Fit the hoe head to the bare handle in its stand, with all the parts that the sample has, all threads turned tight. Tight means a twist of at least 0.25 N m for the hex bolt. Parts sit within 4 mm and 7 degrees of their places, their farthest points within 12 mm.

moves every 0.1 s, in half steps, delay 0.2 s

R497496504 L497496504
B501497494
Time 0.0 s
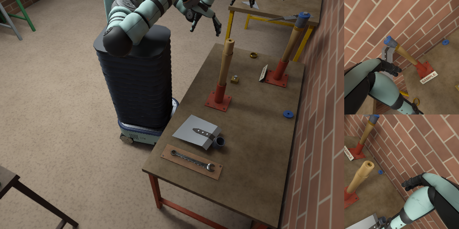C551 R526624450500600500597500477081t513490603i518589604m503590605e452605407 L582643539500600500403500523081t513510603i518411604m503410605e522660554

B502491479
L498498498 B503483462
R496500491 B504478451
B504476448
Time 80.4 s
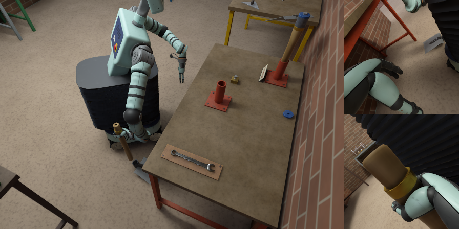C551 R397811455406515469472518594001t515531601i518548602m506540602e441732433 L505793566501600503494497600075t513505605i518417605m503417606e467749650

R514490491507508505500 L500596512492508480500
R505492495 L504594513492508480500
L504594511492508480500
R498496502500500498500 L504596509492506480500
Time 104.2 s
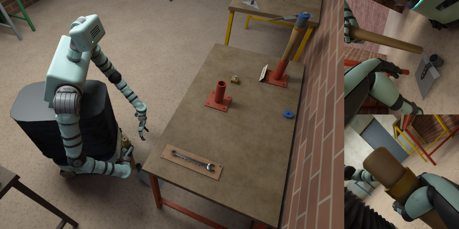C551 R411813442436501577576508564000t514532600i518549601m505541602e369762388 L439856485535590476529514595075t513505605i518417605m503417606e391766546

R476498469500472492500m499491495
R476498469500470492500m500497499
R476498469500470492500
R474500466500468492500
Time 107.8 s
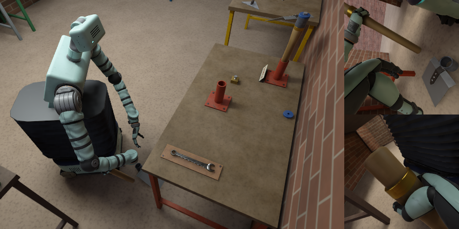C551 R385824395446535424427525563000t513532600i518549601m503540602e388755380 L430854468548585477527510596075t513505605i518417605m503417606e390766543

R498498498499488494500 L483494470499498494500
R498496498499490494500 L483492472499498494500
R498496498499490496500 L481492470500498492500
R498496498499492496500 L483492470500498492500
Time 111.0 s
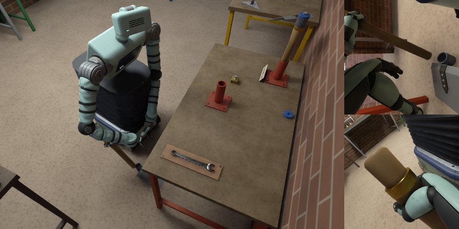C551 R379825449415533460471534590000t512532600i517549601m502540602e373756440 L446852467529578444583509554075t513505605i518417605m503417606e468768554

Rm501493496 B516530464
B512523473
Rm500492495 B508516482
Rt505526487m499491495 B504508491
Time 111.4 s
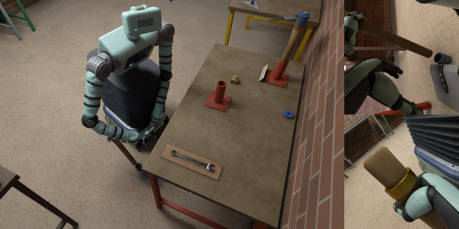C551 R383825459410533471483534593000t512532600i517549601m505541602e374756449 L451852468521578441590509543075t513505605i518417605m503417606e482769552

hold
Rm501495499
hold
hold
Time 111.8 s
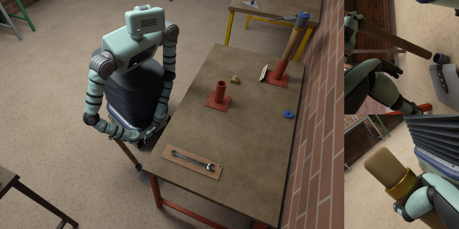C551 R383826460410533474485534593000t513532600i517549601m503539601e375756451 L452852468520578440591509541075t513505605i518417605m503417606e484769552

Rm499491495
hold
hold
hold
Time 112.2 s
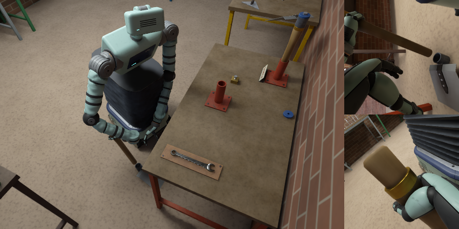C551 R383826460409533474485534593000t513532600i517549601m505540602e375756451 L452852468520578440591509541075t513505605i518417605m503417606e484769552

R502498500
R506502499
R511506498
R513510498
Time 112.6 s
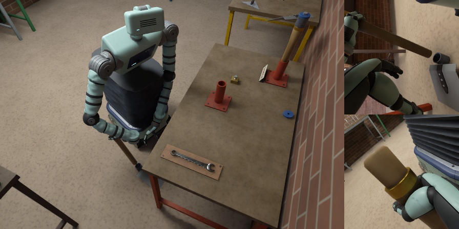C551 R383826460409533474485534593000t513532600i517549601m505540601e376757451 L452852468520578440591509541075t513505605i518417605m503417606e484769552

R515514499
R513512496
R511508498
R506502499
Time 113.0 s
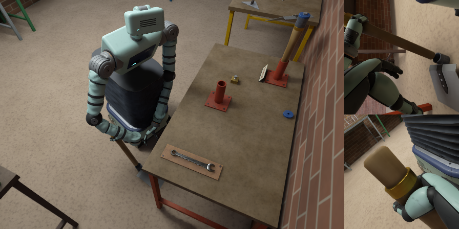C551 R386830459409533474485533593000t513532600i517549601m505540601e380759453 L452852468520578440591509541075t513505605i518417605m503417606e484769552

R504498501m500493497
hold
Rm500494497
Rm501497499
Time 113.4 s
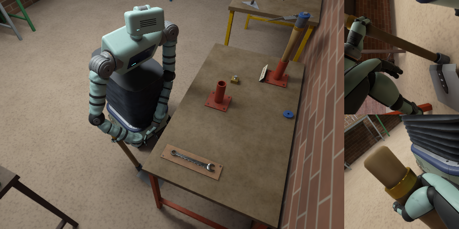C551 R387831459409533474485534593000t513532600i517549601m503539601e381760453 L452852468520578440591509541075t513505605i518417605m503417606e484769552

hold
hold
Rm502494497
hold
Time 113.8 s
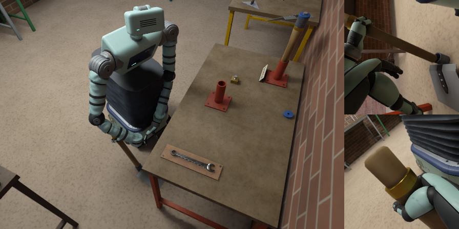C551 R387831459409533474485534593000t513532600i517549601m503541602e381760453 L452852468520578440591509541075t513505605i518417605m503417606e484769552

R500496502500500498500t503526487m501493496
R500496502502500498500i500492498m499491495
hold
R499496504502498498500
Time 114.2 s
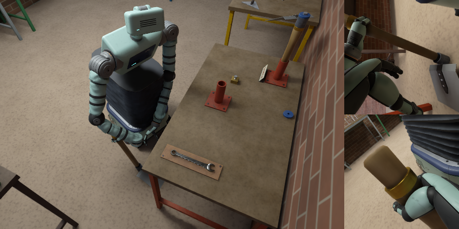C551 R387832459409533474485533593000t513532600i517548601m506540602e382760454 L452852468520578440591509541075t513505605i518417605m503417606e484769552

hold
R500494502502500498500
hold
hold
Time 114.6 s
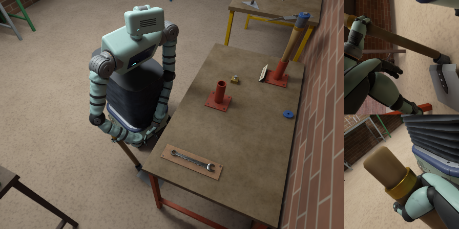C551 R387832459409533474484531594000t512532600i518549602m505540601e382760454 L452852468520578440591509541075t513505605i518417605m503417606e484769552

hold
R500496502
R500496502498500498500
R497496504
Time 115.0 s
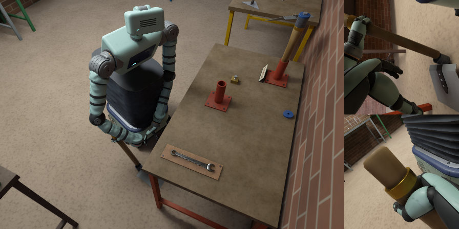C551 R387832459409533474484530594000t512532600i518549602m505540601e382760454 L452852468520578440591509541075t513505605i518417605m503417606e484769552

R495498505497500495500
R493500507495500493500t505527486i500491497
R493500505496500491500
R493500505
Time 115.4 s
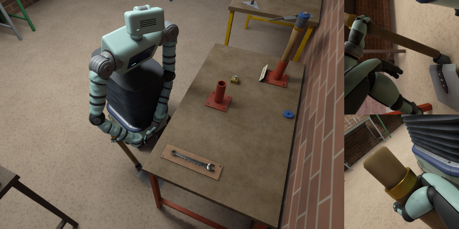C551 R386833460410534474485532593000t512532600i518549602m505540601e380760455 L452852468520578440591509541075t513505605i518417605m503417606e484769552

R493500507497500493500
R493500507495500493500
R493500505495500493500
R493500507497500493500
